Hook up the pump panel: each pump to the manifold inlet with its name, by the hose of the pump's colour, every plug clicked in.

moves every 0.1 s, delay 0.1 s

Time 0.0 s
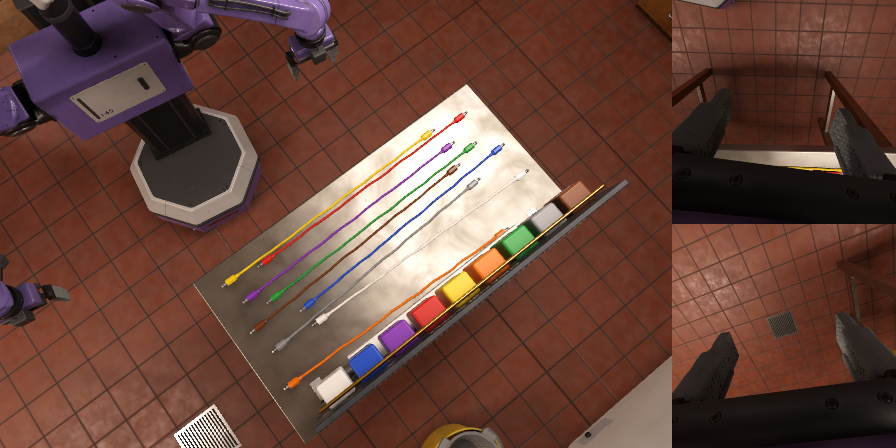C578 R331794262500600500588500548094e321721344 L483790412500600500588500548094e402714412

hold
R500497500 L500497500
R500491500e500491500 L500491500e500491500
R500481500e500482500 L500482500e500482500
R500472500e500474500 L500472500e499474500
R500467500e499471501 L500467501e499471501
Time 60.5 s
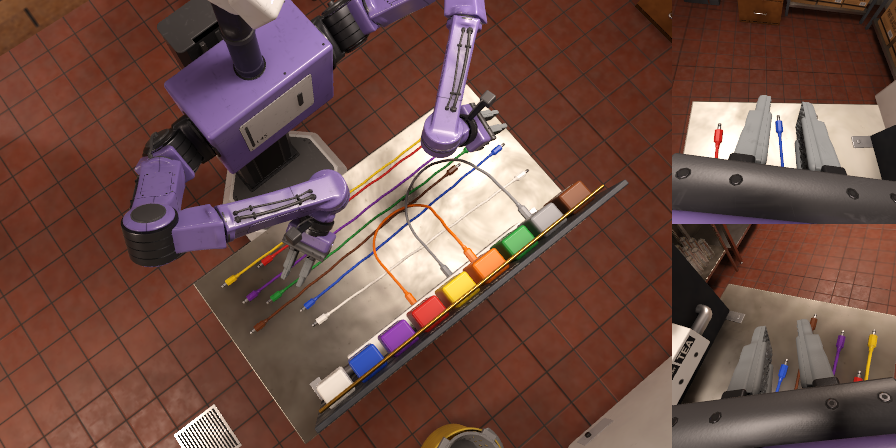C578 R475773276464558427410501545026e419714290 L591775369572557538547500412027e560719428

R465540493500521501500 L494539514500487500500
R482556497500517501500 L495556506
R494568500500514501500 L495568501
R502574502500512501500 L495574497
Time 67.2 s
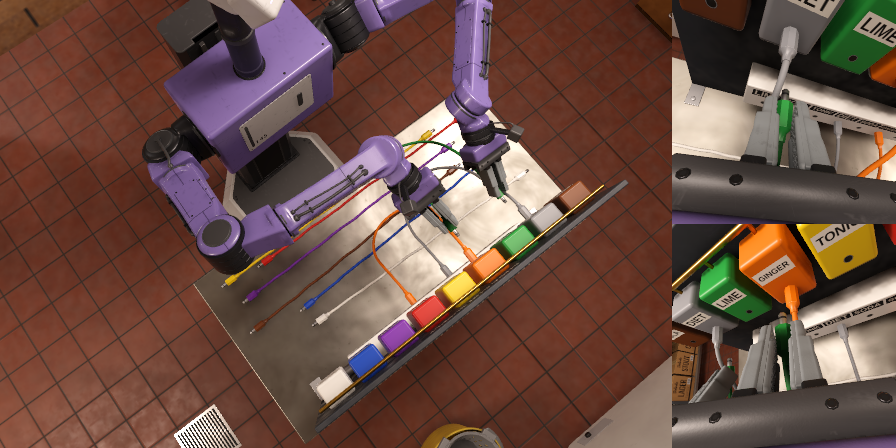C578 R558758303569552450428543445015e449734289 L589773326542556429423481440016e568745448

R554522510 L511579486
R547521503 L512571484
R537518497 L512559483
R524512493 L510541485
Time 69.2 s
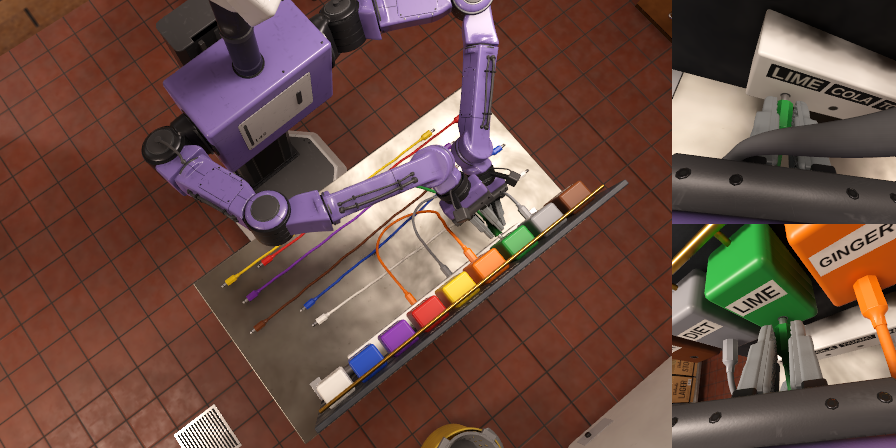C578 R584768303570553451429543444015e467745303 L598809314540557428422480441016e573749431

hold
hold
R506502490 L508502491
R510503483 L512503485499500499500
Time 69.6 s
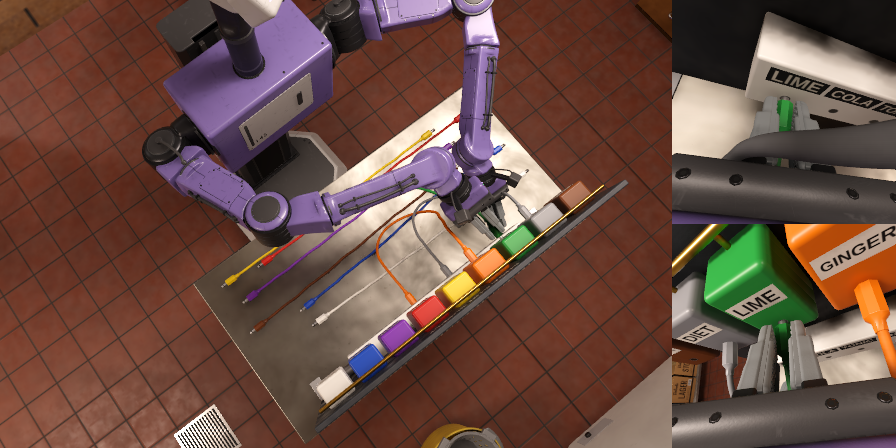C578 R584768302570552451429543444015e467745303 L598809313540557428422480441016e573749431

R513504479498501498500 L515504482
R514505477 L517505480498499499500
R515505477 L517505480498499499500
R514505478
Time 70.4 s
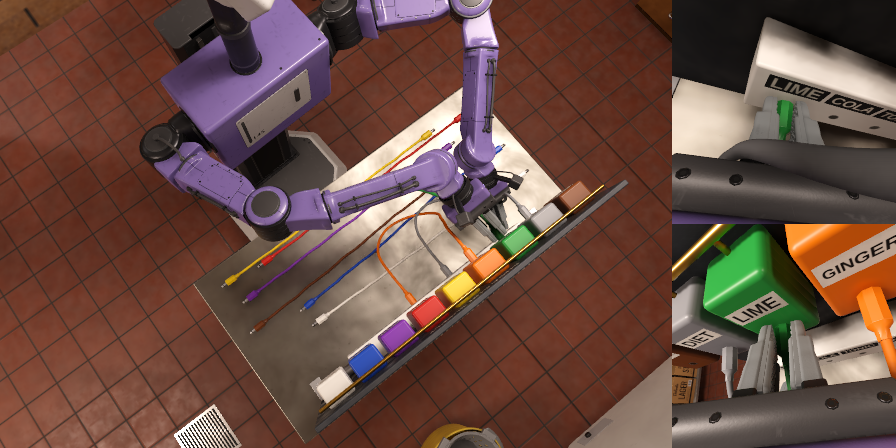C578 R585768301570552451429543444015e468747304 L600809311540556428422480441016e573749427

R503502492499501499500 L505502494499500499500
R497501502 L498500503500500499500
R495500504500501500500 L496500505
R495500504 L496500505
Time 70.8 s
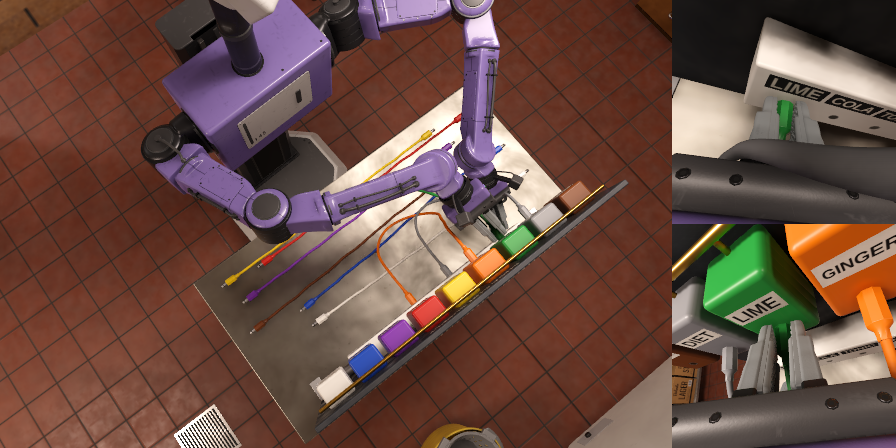C578 R585768301570552451429543444015e467746303 L600809311540556428422480441016e573749429

L496500504
R496500503500500500500 L497500504
hold
L497500505
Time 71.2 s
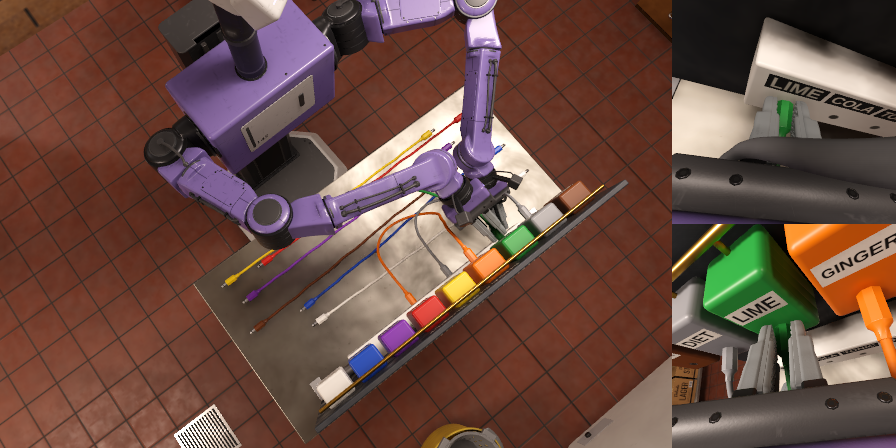C578 R585768301571551451430543444015e466745302 L599809312541556427422480441016e573749430

R496500504
hold
R498498502500500500500 L498498502500500500500 B500500500
hold
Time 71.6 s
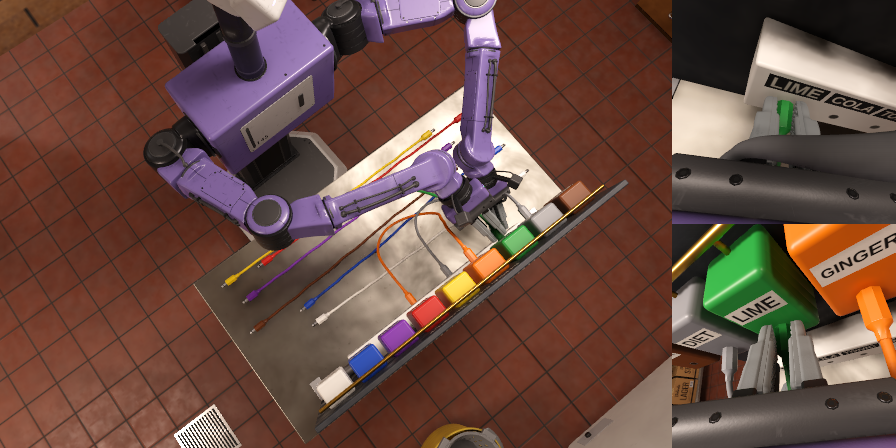C578 R585768301571551451430543443015e466745302 L599809312540555427421480441016e573750431

hold
hold
R499499501 L499499501
hold
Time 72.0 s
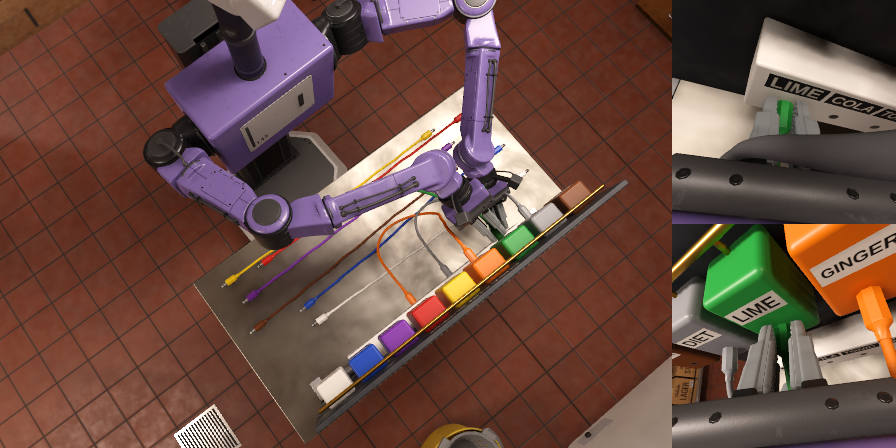C578 R585768301571551451430543443015e466745303 L599809312540555427421480441016e573750431

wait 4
L499499500
hold
R499499500
R499499500500500500511 L499499500500500500511
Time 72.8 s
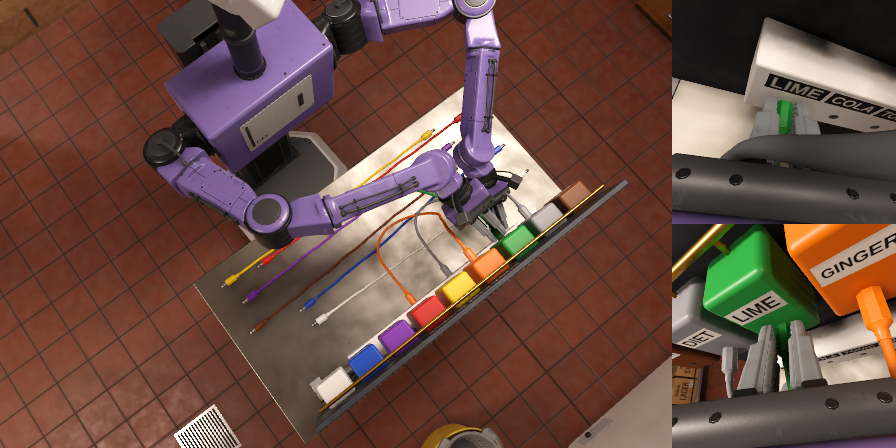C578 R585768301571551451430543443015e466745303 L599809312540555427421480441016e573750430

hold
hold
hold
R497498502 L499499503
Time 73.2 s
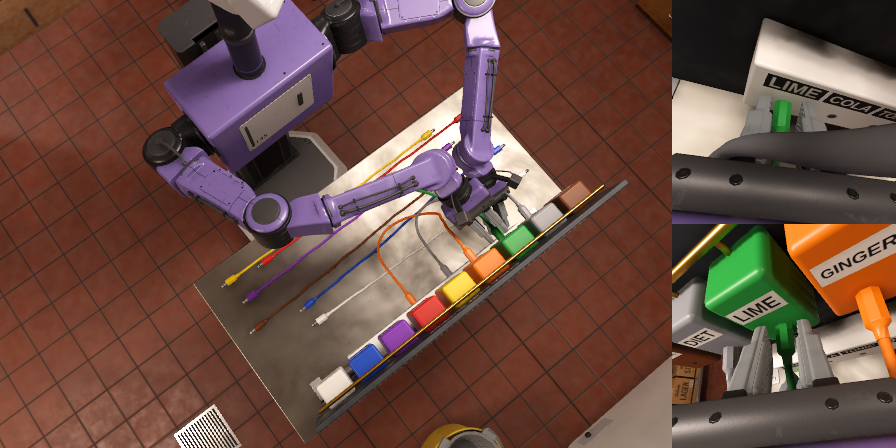C578 R585768301571551451430543443026e466745303 L599809312541555427421480441027e573750430

R490492506500500501500 L494494509501500501500
R478484509 L489484515
R465475508 L486470519
R451472503 L485456519
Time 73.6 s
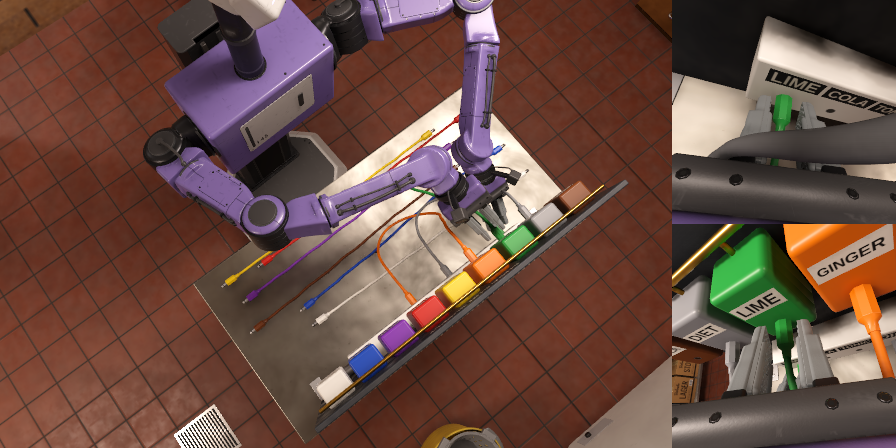C578 R582765303571551451430543443026e465743301 L598806314540556428422480441027e573749433

R439474495 L485447518
R433480488500502501500 L486441516
R433486484500505502500 L486439515
R439492482500509504500 L487438515
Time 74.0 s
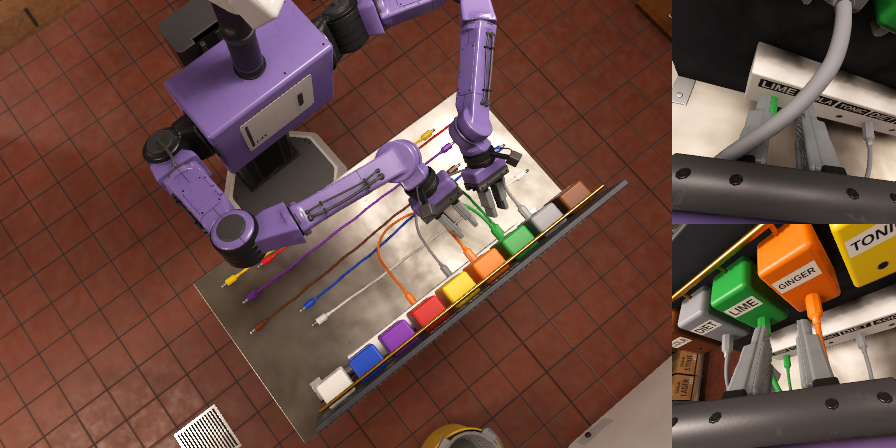C578 R564757301570551451429543444026e453736292 L593791320540556428422480441027e570746441

R446498481500514506500 L487437516
R453502480500518507500 L488439517500499500500
R456504479500520508500 L490443518501497500500
R457504479500521508500 L495454521501493500500
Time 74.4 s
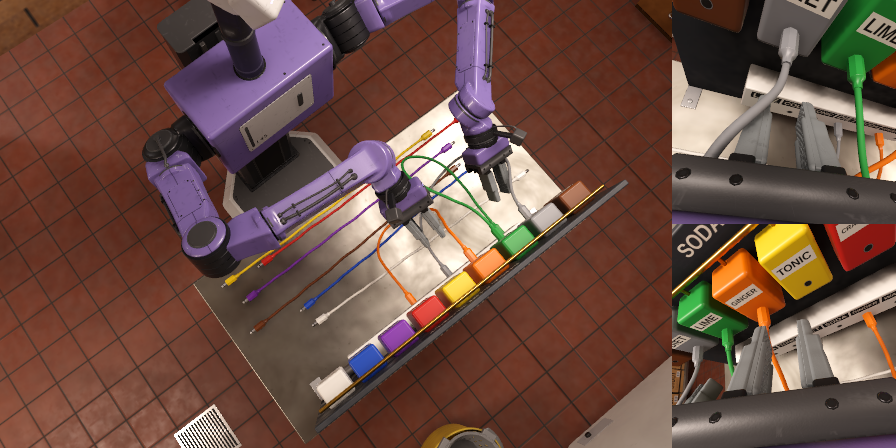C578 R549757296562554443422539452026e442730287 L590774324540556428422480441027e567743448

R456504480500521508500 L502469525503487499500
R456504480500521508500 L509483528503481499500
R456504481500521509500 L513493531504476498500
R456504481500521509500 L516498533504473498500
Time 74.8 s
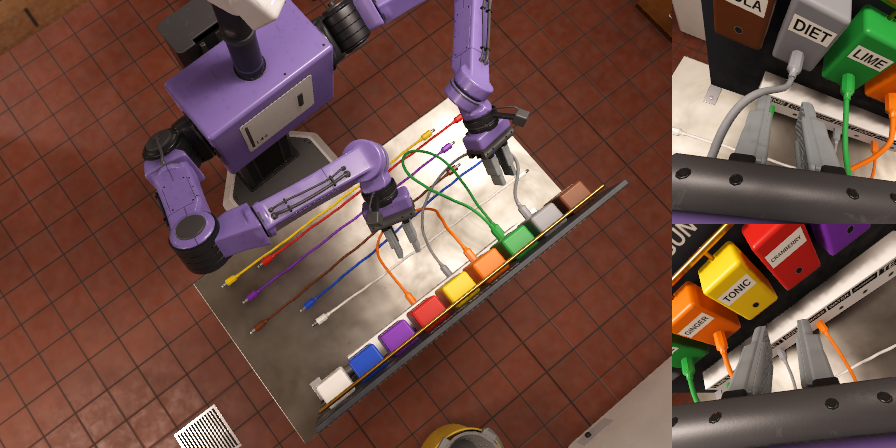C578 R536758290544558432410533470026e437724288 L590763331548558434429481433026e565741451

R456503482500521509500 L517500534504472498500
R456503482500522508500 L516502534504472498500
R457504481500522508500 L516503532505472498500e499488492
R456504481500522508500 L515503532505472498500e500490490
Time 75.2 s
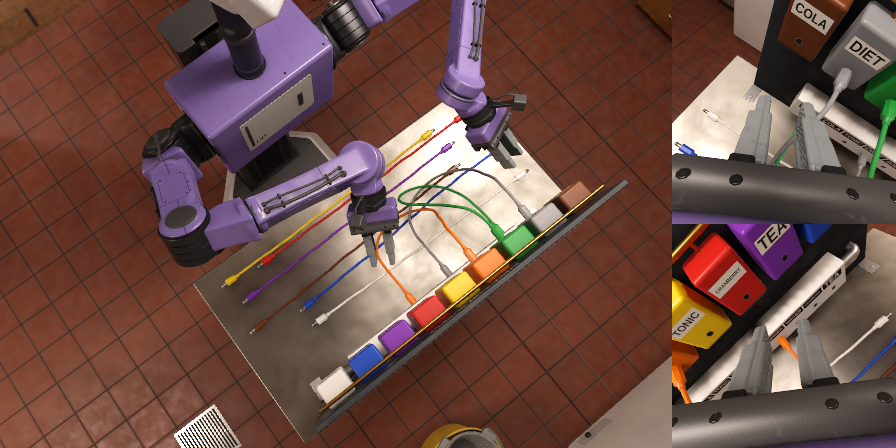C578 R521759284520561424403523493026e434719290 L595763342567559455453486413027e564738451

R457504481500521508500 L515504532505472499500
R457503482500521509500 L514504533505472499500
R456503483500521509500 L514503534505472499500
R456503483500521508500 L513503534505472499500
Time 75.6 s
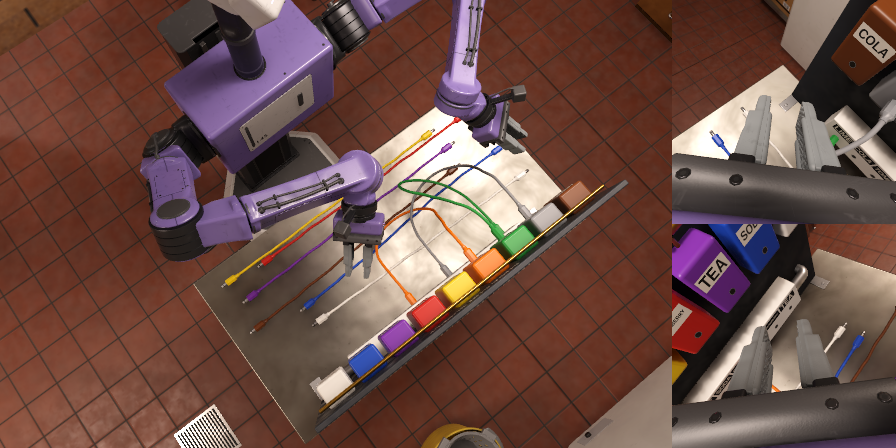C578 R510760278501562422402516512026e431716292 L599764351576560476477490403027e564734448

R456502483499521508500 L513503533505472498500
R457503484499521508500 L512503533505473498500
R457503485500521508500 L512503533505473498500
R460506486500520508500 L511506532505473499500
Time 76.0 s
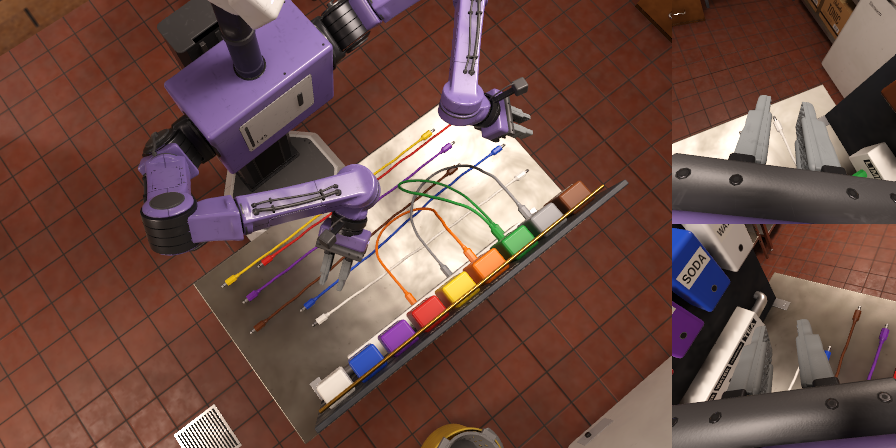C578 R494761272475560424407507536026e428712294 L604764362581559505509496401027e562728444

R465514488500519507500 L509514528504474499500
R473528491500518506500 L505528521503477499500
R485547495500516504500 L502547512502481500500
R494563499500514502500 L499563504501484500500
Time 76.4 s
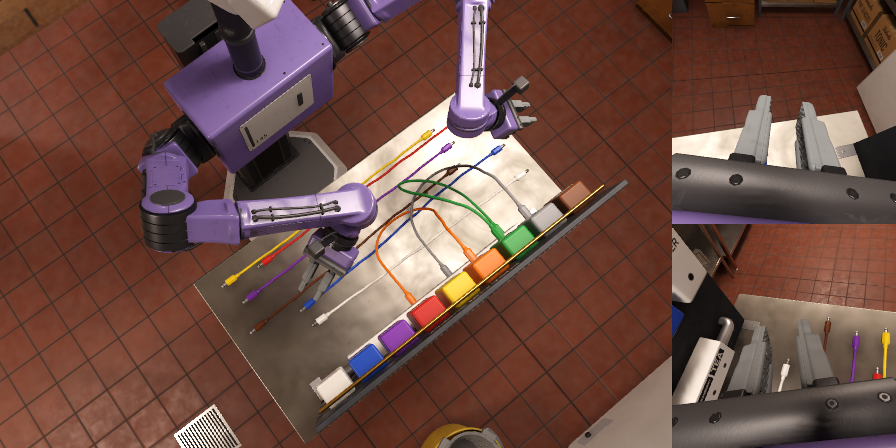C578 R484767269456558431416501554026e427711295 L606770371577558528535499406027e561724439

R501573502500512501500 L498574500501486500500e515515462
R503577503500512500500 L497578497500487500500e516521459
R503579504500512500500 L495579497500487500500e517528459
R503579504500512500500 L494578497500487500500
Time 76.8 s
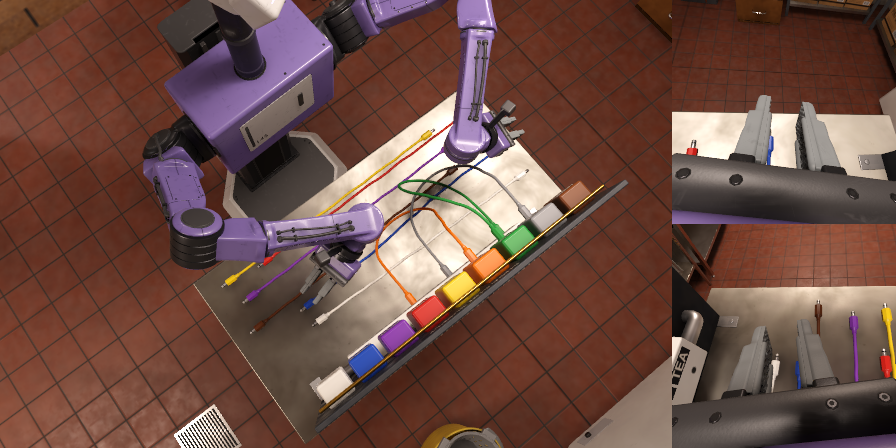C578 R484788269446557438424500565026e436722289 L606792371571557541550500413027e566728428

R503580505500511500500 L494577497500488500500
R504574504500511500500 L495570497500489500500
R503563504500509499500 L496555498499492501500
R502546503500507499500 L497536499499495501500
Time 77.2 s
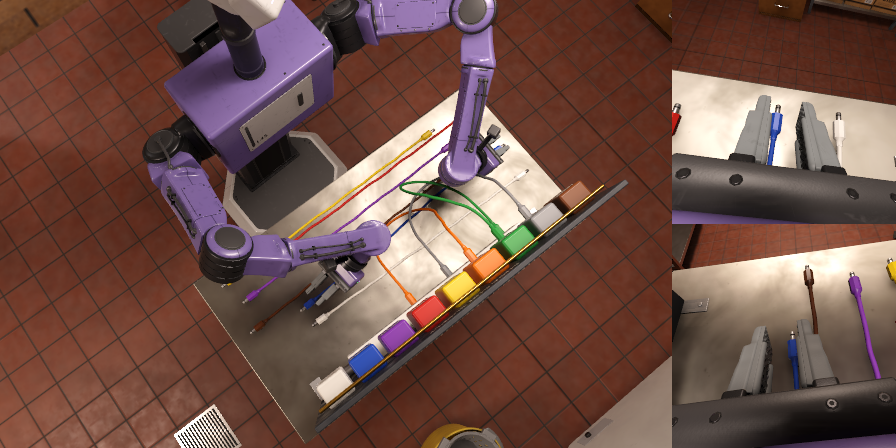C578 R485812270439557445433500574026e446739285 L605815370565557550561500421027e570738415

R500527502 L498519499
L498508500500499500500
hold
R500501500
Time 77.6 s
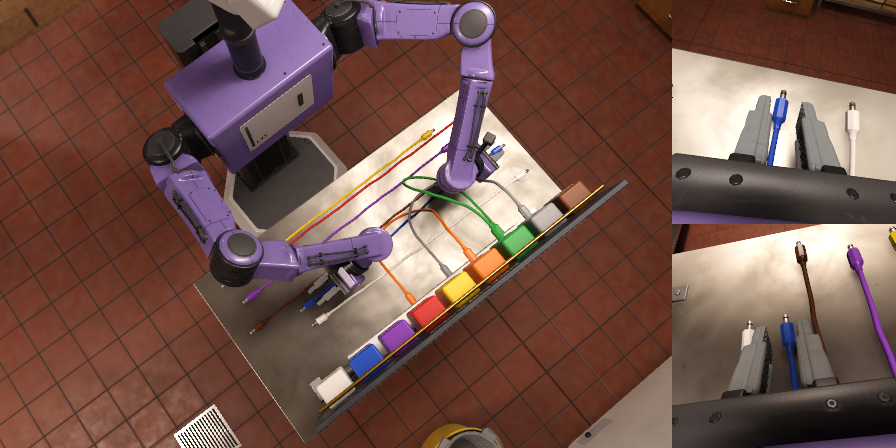C578 R485821271436557448437500577026e449748284 L604821370563557552563500423027e572744411

hold
hold
R494508496 L506507505500502500500
R488516491 L512515510500504500500
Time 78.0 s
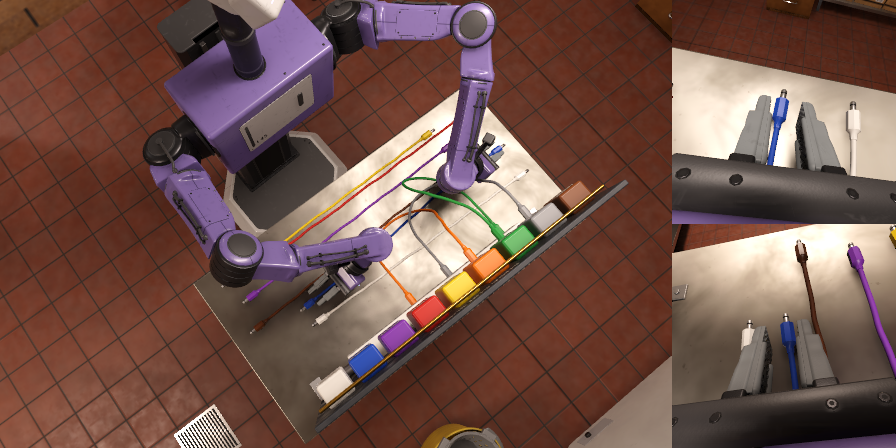C578 R485822271437557448437500577026e449748284 L604822370563557552563500423027e572744411

R485523488 L515523512500506500500
R486525488 L515525511500506500500
R491522491 L510523508
R496518495 L506518504
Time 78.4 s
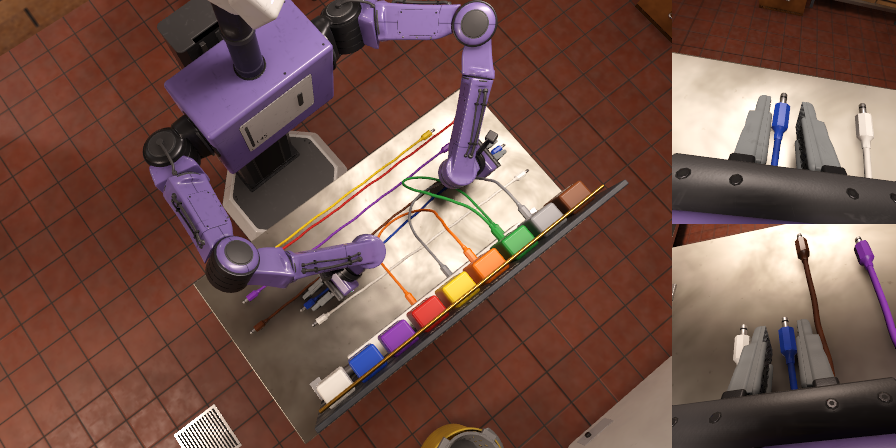C578 R481828267437557448437500577026e446751282 L608828373566557549559500419027e573747414

R499512497 L502512502
hold
hold
hold
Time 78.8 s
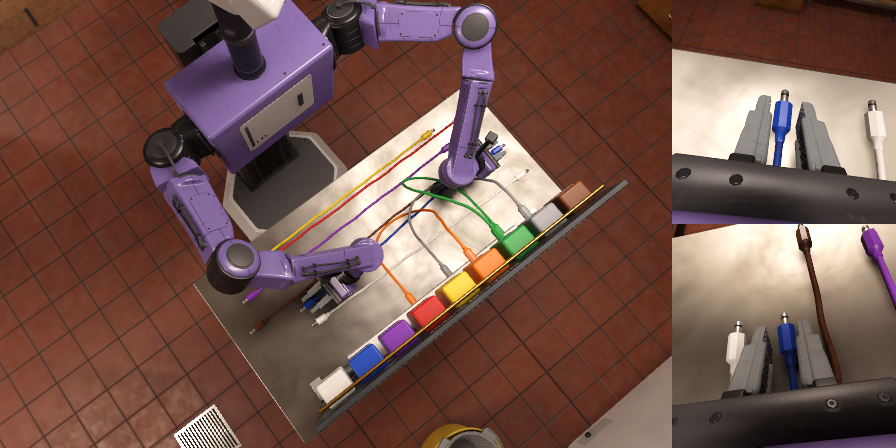C578 R481832266437557448437500577026e446755281 L609832374567557548558500419027e573750414

hold
R500500500500500500474 L500500500500500500474
hold
hold
hold
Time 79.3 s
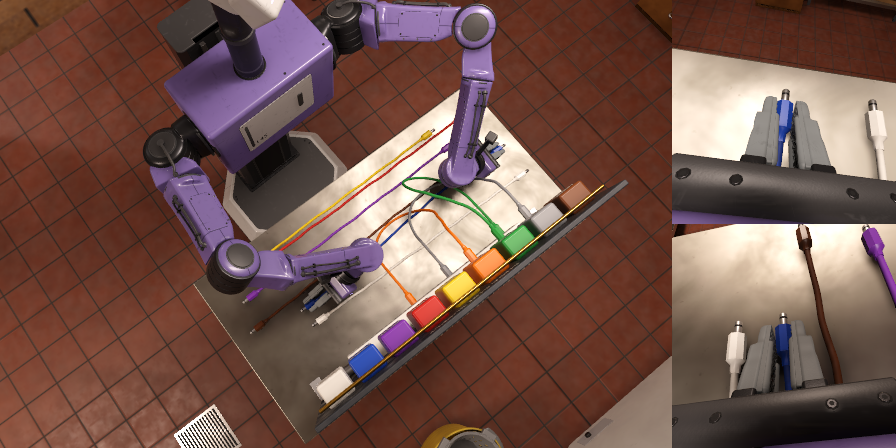C578 R481832266437557448437500577016e446755281 L609832374567557548558500419016e573750414

hold
hold
R497491503 L497491503
R494483508 L494483508
R486475519 L485475519
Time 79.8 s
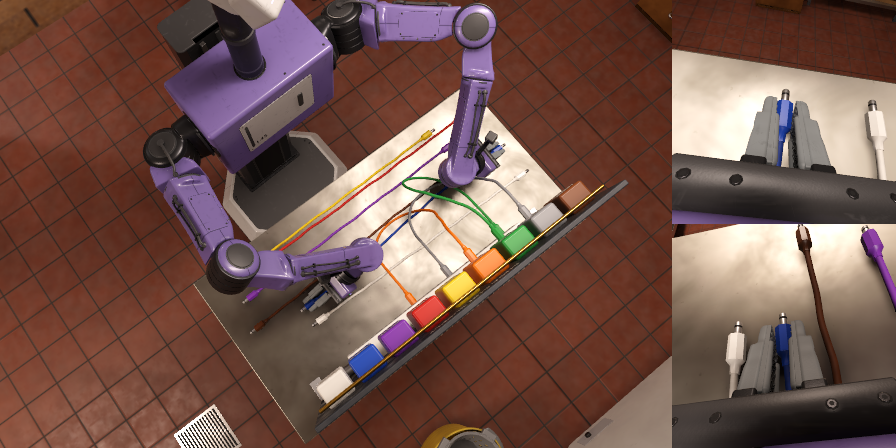C578 R480832266437557448437500577016e446755281 L609832374567557548558500419016e573750414

R476472531 L476472531
R466476544 L466476544
R460480551500500500500 L460480551500500500500
R461479547500497501500e485476499 L457480545500501500500
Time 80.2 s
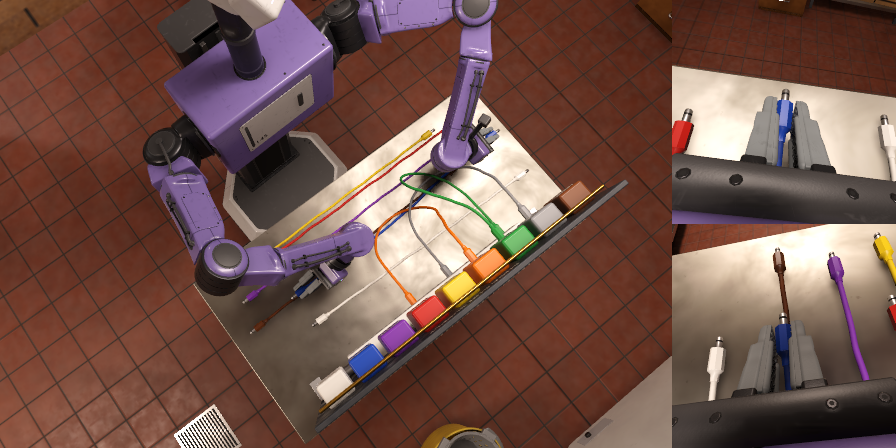C578 R473824276437558448436501577016e442748280 L602823383567558547558500418016e572744424

R467474536500493501500e485471502 L457475532500503500500
R478463517500486501500e482461506 L460464508501506500500
R489454500500481501500e475455508 L464454486501509500500
R497447487500477501500e468451510 L467446468501510500500
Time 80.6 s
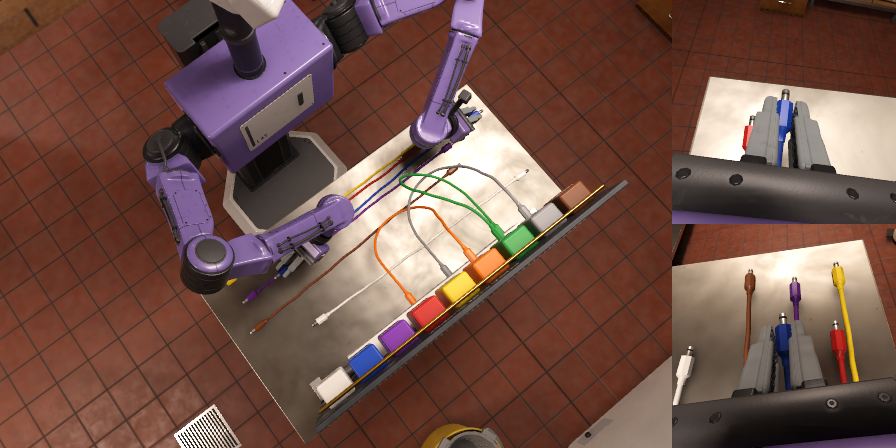C578 R464815286442558442429500571016e437740280 L589815392569558544554500416016e570739436

R501444481500475500500e461451512 L469443460501511500500
R503442480500473500500 L469441458501512500500
R504441480500473500500 L468441459500513500500
R505442481499473500500 L465441462500513500500
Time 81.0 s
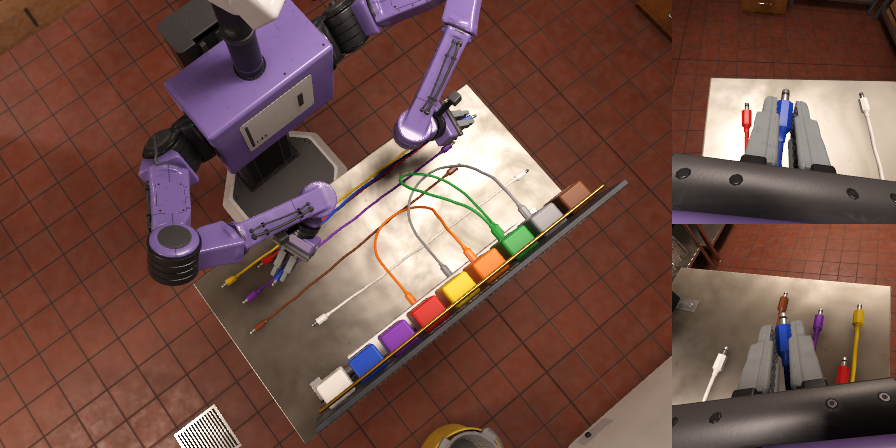C578 R464798281460558429413500549016e426725283 L579798380574557536544500410016e566728431

R506444481499474500500 L463444464500514500500
R509452482499475500500 L465453461500516500500
R513461483499477500500 L470463456500520500500
R518471485500478500500 L476473450500523500500
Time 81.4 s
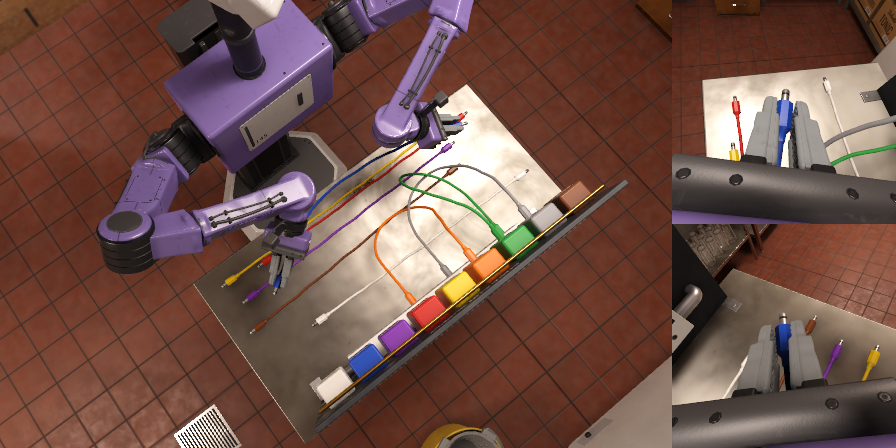C578 R466781275481558421403500523016e408716287 L568781368578557524529500404016e560719426

R522477485500480500500 L480480446500525500500
R523481486500480500500 L482484443500527500500
R523482486499481500500 L483486442500527500500
R523482487499480500500 L482486441499528500500
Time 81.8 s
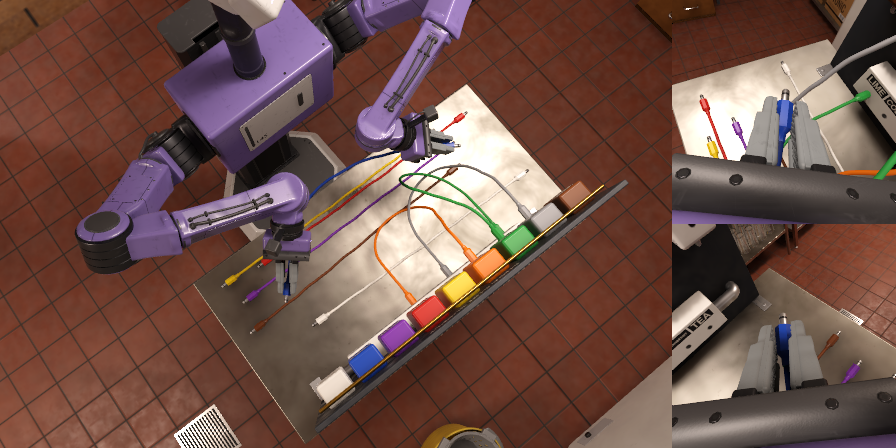C578 R472774271496558419400500504016e399717287 L563775354582557506507501400016e558716419

R523482487500481500500 L481486441499528500500
R523483487500480500500 L481486441499528500500
R523483487500481500500 L481486441499528500500
R523483487500481499500 L481487441500528501500
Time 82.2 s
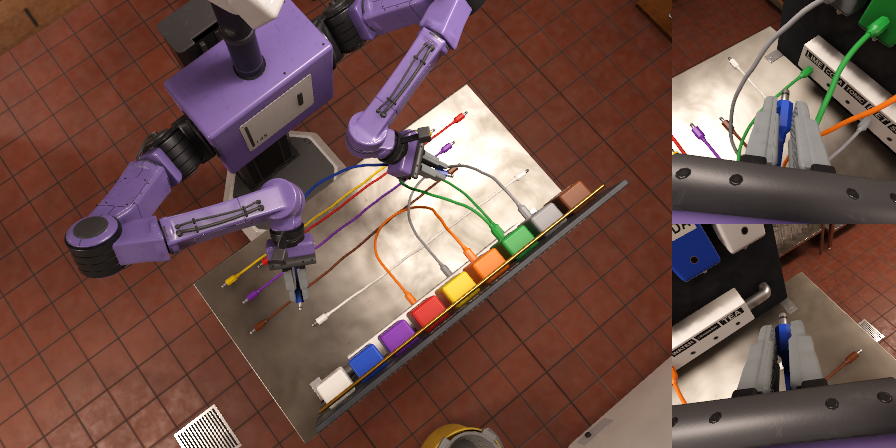C578 R479769267513558419401500484016e394720285 L557770336580557482478500402016e558716413

R523483488500480499500 L480487441500528501500
R523483488500480499500 L480486442499528500500
R522483488500480500500 L480486442499528500500
R522483488500481500500 L480486442499528500500
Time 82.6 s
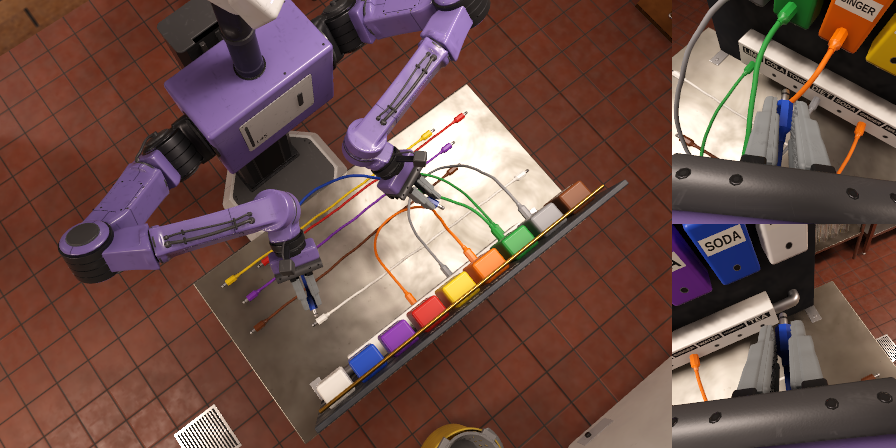C578 R486764263530558424407500463016e389725284 L551766318571558460451501413016e559719408

R522484488500481500500 L480488443499527500500
R523491485500483499500 L484498448499524500500
R524499481500486499500 L489512455499520500500
R526512475 L497534465
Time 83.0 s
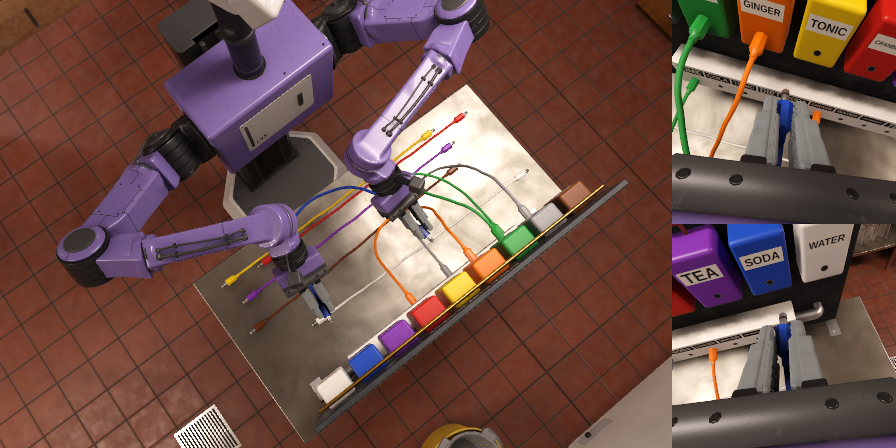C578 R494759258546558432417500444016e386729282 L544763299556557440427500432016e560723402

R527523470500495500500 L504554473
R526526470 L510568480500503500500
R522523473 L512574483
R515515481 L512576485
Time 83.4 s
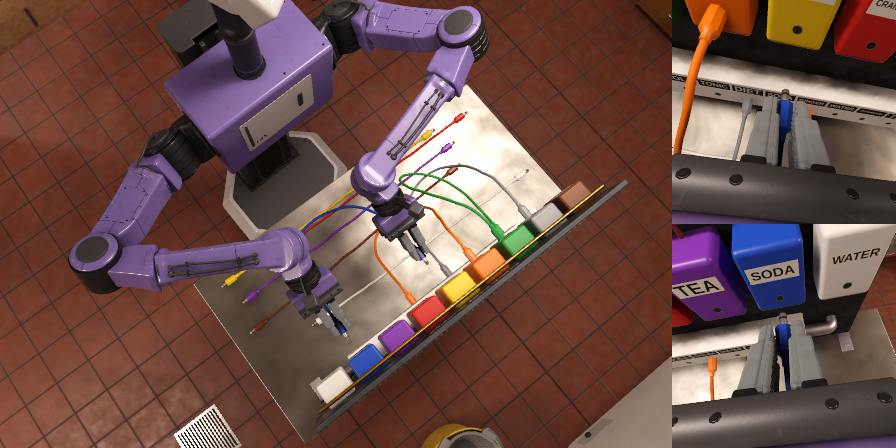C578 R501764251550558435421500439016e390732279 L544775291551557436421500438016e562730396

R508508488 L511575486
R504504495 L511568485
L512557485
L511541486
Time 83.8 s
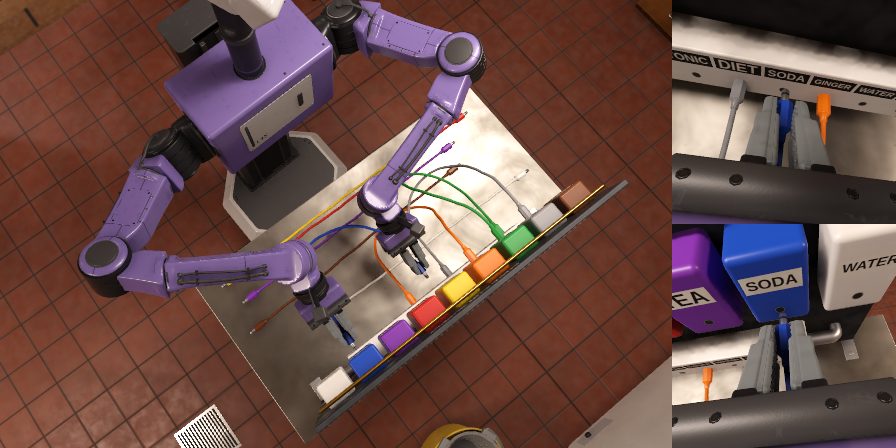C578 R505768246550558435421500439016e394733278 L548798286551557436421500438016e563741389

R500500500 L510526489
L506513493
hold
L501502499
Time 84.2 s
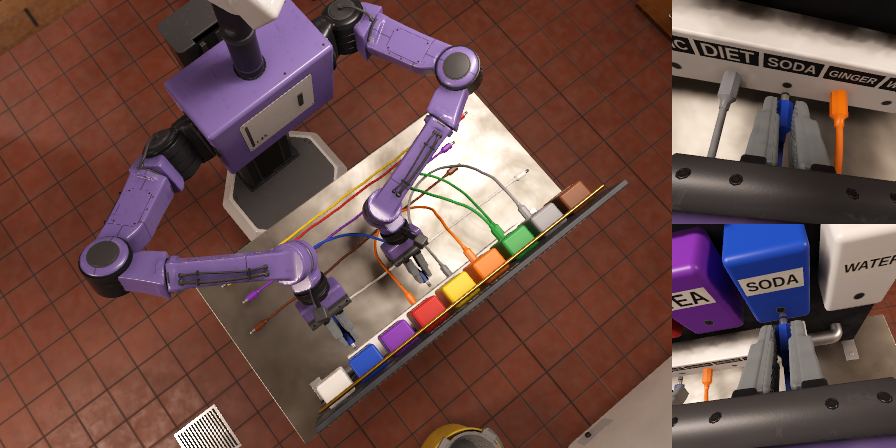C578 R505768245550558435421500439016e394733278 L551809282551557436421500439016e563748385

hold
hold
hold
R501500499500498500500 L501500499500501501500
R502500498500497499500 L502500497
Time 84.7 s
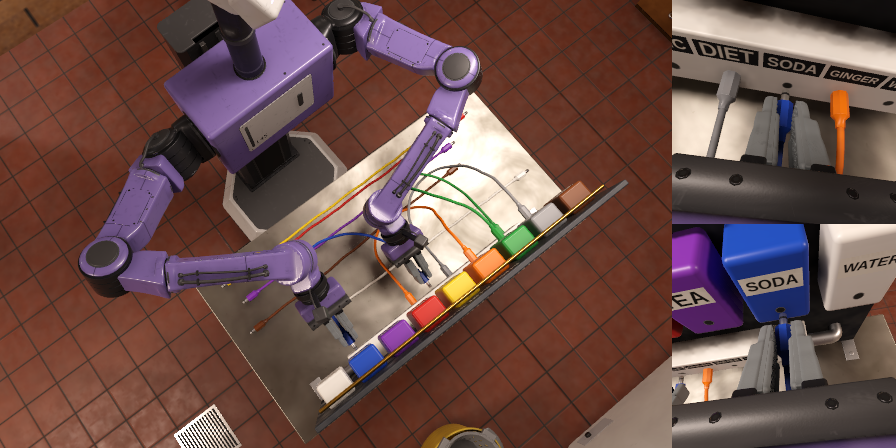C578 R505768245550558435421500439016e394733278 L552809282550557435421500439016e563748385

R504500496 L504500494
R506500493 L506500492500501500500
R507500491 L507499490
R508500490 L508499490
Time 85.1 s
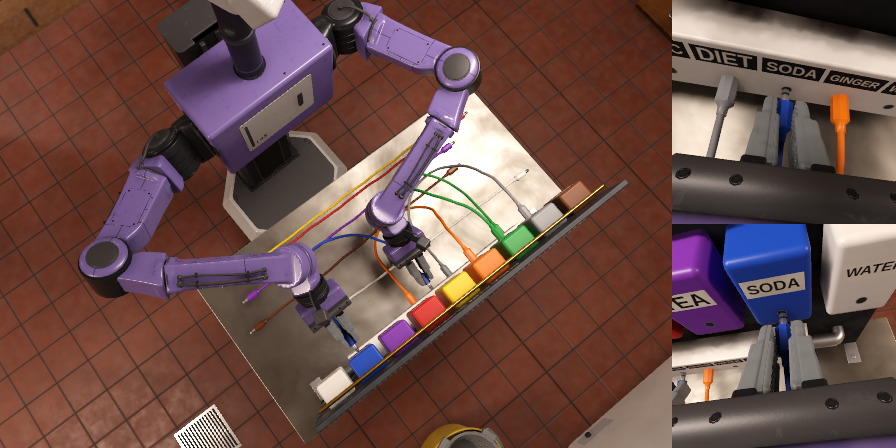C578 R506768244552557437422501437015e394734277 L553809280549558435420500439016e563749385

hold
R505500493
R504500494499500500500 L504500495
hold
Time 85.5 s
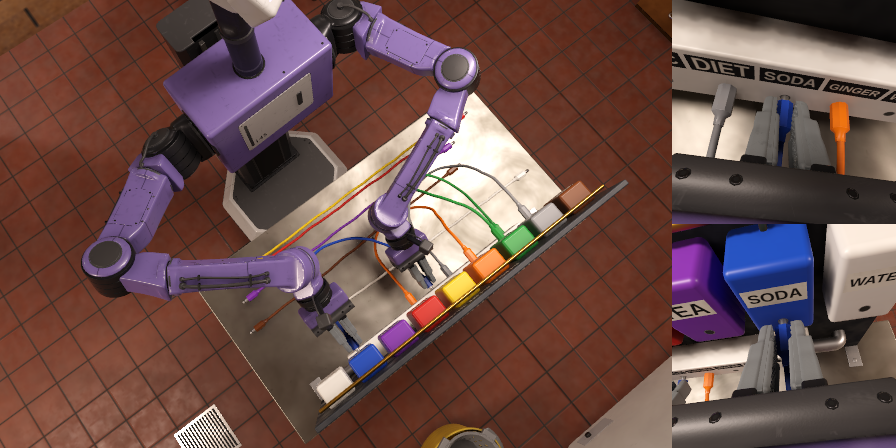C578 R508768243552558437422501437015e396734277 L554809279549558435420500440016e563749385

hold
R507502491 L508501491499500499500
R511503485499500499500 L513503486
R513504481 L516504482498500499500
R515505479 L518505481
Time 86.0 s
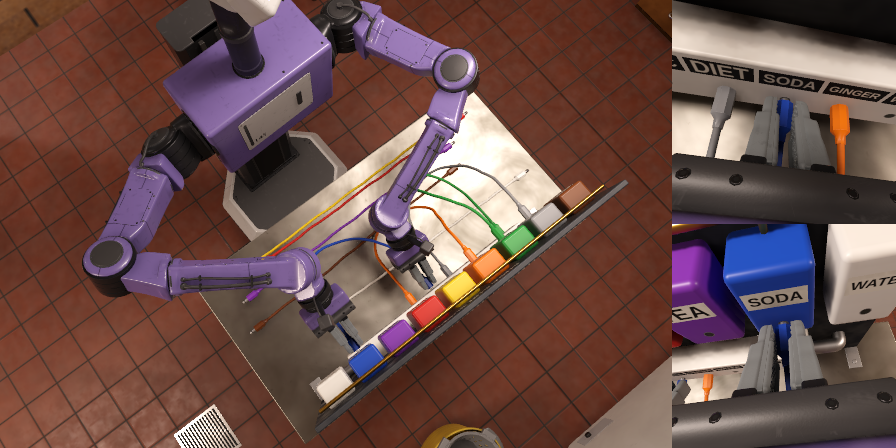C578 R508768242552558437422500437015e397734277 L554809278549558435420500440016e563750384

R515505479498500499500 L517505481
hold
hold
hold
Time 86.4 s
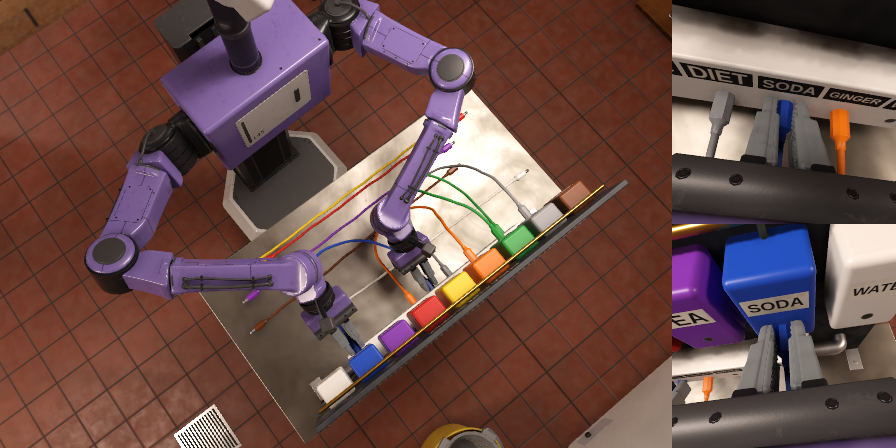C578 R509768241552558437422500437015e399734277 L555809277549558435420500440016e562751383

hold
R504503493 L506502494
R497501503499500499500 L498500503499500499500
R496501505 L496500505
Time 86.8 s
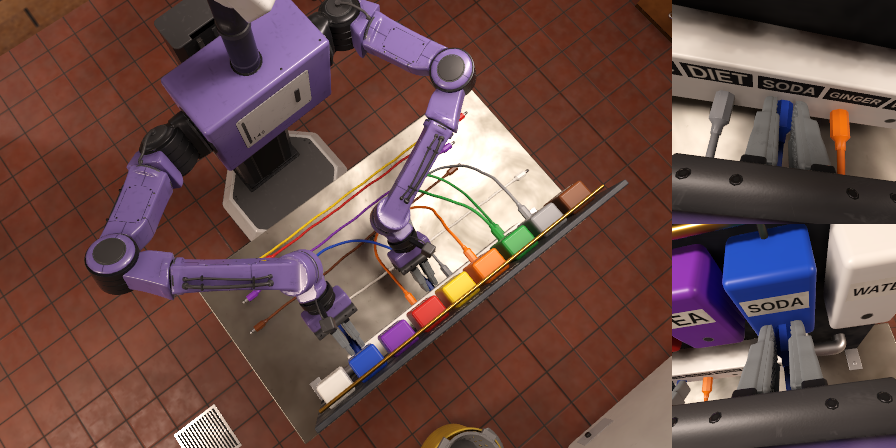C578 R509768241551558437422500437015e399734277 L555809277549558435420500440016e562751383

R496500505
L497500505
hold
R497500504
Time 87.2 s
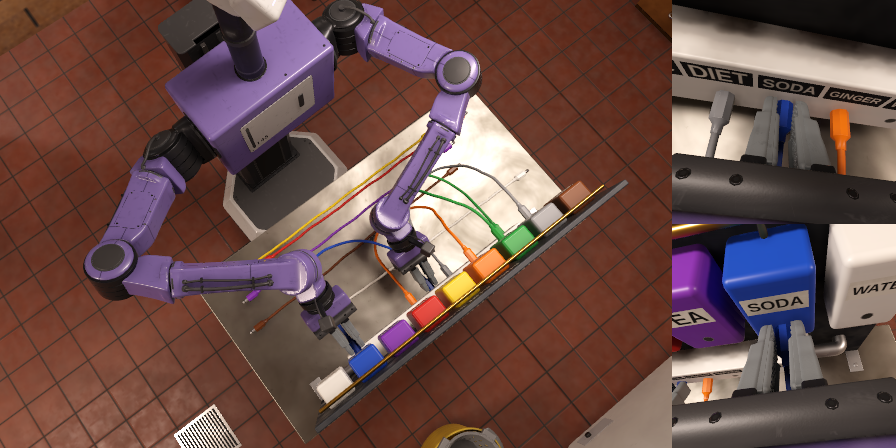C578 R509768241552557436422500437015e396733277 L555809277549557434420500440016e563749384

hold
R498498502500500500500 L499498502500500500500 B500500500
hold
hold
